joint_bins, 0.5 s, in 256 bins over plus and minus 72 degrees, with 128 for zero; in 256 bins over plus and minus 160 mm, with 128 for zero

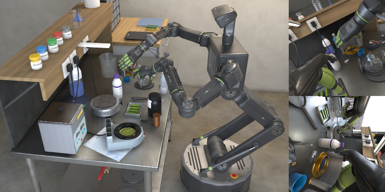R joints 97 40 -90 99 55 -49 -12, 628 -122 964, 70 -28 -66, 37 93 -1, 96, tips 17 -20 119, 22 113 119, 5 109 124, -12 104 123, -28 104 103. L joints 64 32 -53 116 43 -76 56, 520 29 938, 20 -32 -93, -93 25 -28, 96, tips 15 12 123, 23 -105 124, 6 -107 125, -10 -41 66, -21 -39 60. Torso joints 298. Base. Camera 528 1748 1873, -1 -85 -52, -100 2 -2

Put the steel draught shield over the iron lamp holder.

135 144 132 165 125 107 147 255 128 128 128 128 128 128 128 128 128 128 128 128 128 128 128 129 127 128 127 129 128 127 255 128 128 128 128 128 128 128 128 128 128 128 128 128 128 128 127 128 128 128
